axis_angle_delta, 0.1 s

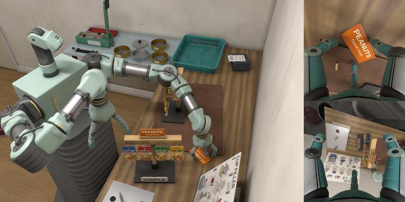R 379 -55 1183, 0 0 -100, 0 100 0, 142, tips 0 -82 147, 71 41 147, -71 41 147. L 613 328 796, 4 12 -99, -32 -94 -13, 92, tips 0 54 146, 46 -27 146, -47 -27 146. Base. Camera 951 -485 1950, -46 58 -68, 81 58 -5

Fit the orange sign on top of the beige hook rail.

right position: 0.0 0.0 0.0
left position: 0.0 -0.1 -0.8; rotation: 0.22 -0.97 -0.03 0.6; gripper: 9.2; thumb: 0.0 0.0 0.0; index: 0.1 0.0 0.0; middle: 0.0 0.0 0.0
base: 0.0 0.0 0.0
